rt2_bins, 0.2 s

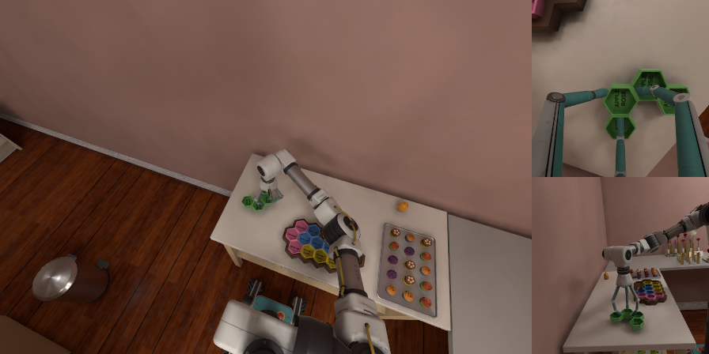R 539 192 38, 0 0 -100, 4 100 0, 56, tips 0 -31 198, 31 19 199, -32 19 199. Base. Camera 63 23 1087, 48 18 -86, 35 -94 0

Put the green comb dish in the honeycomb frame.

0 123 101 139 128 128 145 195 128 128 128 128 128 128 128 128 128 128 128 128
